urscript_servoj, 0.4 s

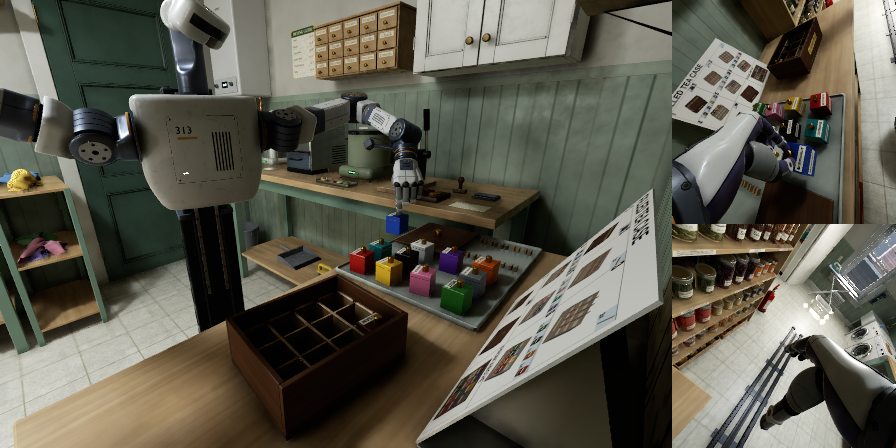R joints 146 65 -117 115 -97 114 -79, 444 -392 355, 0 0 -100, 42 -91 0, 96, tips 15 -12 123, 21 106 124, 4 106 125, -13 107 122, -28 104 102. L joints 60 115 -72 123 119 -44 -40, 348 437 134, 0 0 -100, -80 60 0, 2, tips 15 -34 124, 16 -57 125, 6 -44 67, -10 -41 60, -21 -40 54. Torso joints 661. Base. Camera 970 -127 376, -82 48 -32, 51 86 -1
servoj([2.5469, 1.1271, -2.0471, 2.0111, -1.6862, 1.9925, -1.3704]) # right
rq_move(0) # right
set_thumb([0.015, -0.012, 0.123]) # right
set_index([0.021, 0.106, 0.124]) # right
set_middle([0.004, 0.106, 0.125]) # right
set_ring([-0.013, 0.107, 0.122]) # right
set_little([-0.028, 0.104, 0.102]) # right
servoj([1.0433, 2.0050, -1.2608, 2.1444, 2.0712, -0.7609, -0.7002]) # left
rq_move(250) # left
set_thumb([0.015, -0.034, 0.124]) # left
set_index([0.016, -0.057, 0.125]) # left
set_middle([0.006, -0.044, 0.067]) # left
set_ring([-0.010, -0.041, 0.060]) # left
set_little([-0.021, -0.040, 0.054]) # left
set_torso([0.661])
set_base([0.000, 0.000, 0.0000])

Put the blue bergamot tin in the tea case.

servoj([2.5462, 1.1265, -2.0474, 2.0100, -1.6864, 1.9917, -1.3709]) # right
servoj([0.9879, 1.8251, -0.9676, 2.1628, 1.9222, -0.9118, -0.3626]) # left
rq_move(255) # left
set_thumb([0.015, -0.040, 0.122]) # left
set_index([0.017, -0.051, 0.123]) # left
set_ring([-0.010, -0.041, 0.059]) # left
